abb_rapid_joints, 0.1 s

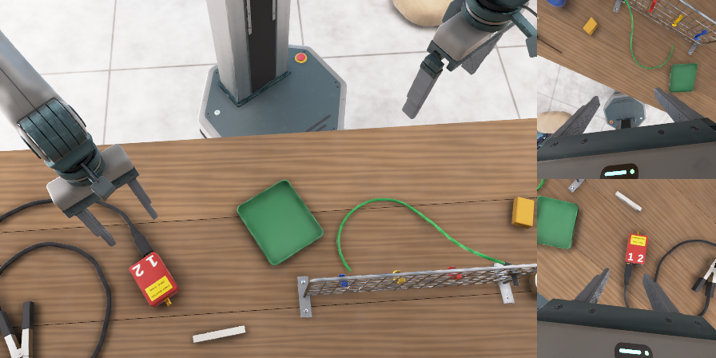R joints 40 116 -52 117 101 -57 9, 384 -639 115, 29 -1 -96, -3 -100 0, 78. L joints 117 1 -91 74 116 -96 74, 574 -103 297, 0 0 -100, 0 -100 0, 128. Torso joints 598. Camera 742 -584 922, -31 23 -92, 61 79 -1
T_ROB_R: MoveAbsJ [39.8,116.1,-51.9,116.9,101.2,-56.6,8.9], vmax, fine, tool0;
T_ROB_R: g_MoveTo 78.0;
T_ROB_L: MoveAbsJ [116.8,0.7,-91.4,73.8,116.2,-96.3,74.4], vmax, fine, tool0;
T_ROB_L: g_MoveTo 128.0;
Set_torso [598.0];

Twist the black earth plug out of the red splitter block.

T_ROB_R: MoveAbsJ [42.2,118.0,-60.4,119.1,98.1,-46.9,8.8], vmax, fine, tool0;
T_ROB_L: MoveAbsJ [116.8,0.7,-91.4,73.8,116.1,-96.3,74.3], vmax, fine, tool0;
